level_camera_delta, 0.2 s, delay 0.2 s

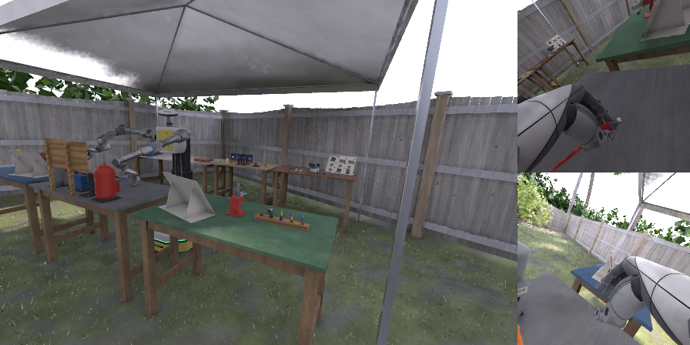R -1801 354 2249, -44 88 -18, -90 -43 11, 28, tips 15 29 134, 25 73 135, 7 73 135, -11 44 71. L -1098 513 1875, 3 99 -12, -93 -1 -36, 12, tips 16 -35 134, 25 -63 135, 7 -64 134, -11 -44 62. Base. Camera 586, 1 19 98, 100 -4 0

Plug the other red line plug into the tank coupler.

R500500500500500500501t500500500m500500500r500500500 L495496486501535500488t501481493i498510497m499508497r500498498 B500500500
